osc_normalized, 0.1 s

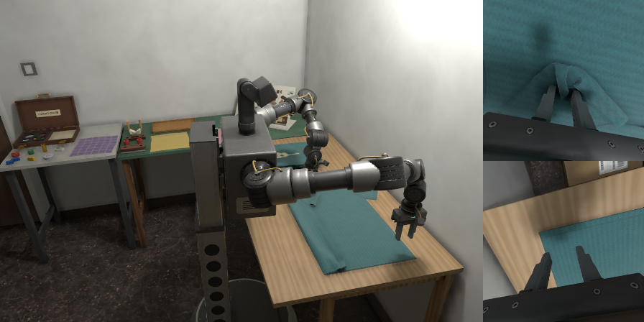R 617 -223 107, 0 0 -100, -100 -9 0, 42. L 385 260 22, 0 0 -100, 10 -99 0, 27. Base. Camera -64 -1235 1044, 6 87 -48, 100 -9 -4

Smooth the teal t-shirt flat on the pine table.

[0.000, 0.000, 0.000, 0.000, 0.000, 0.000, 0.24, -0.004, -0.002, -0.002, 0.000, 0.000, 0.000, 0.68, 0.000, 0.000, 0.000]
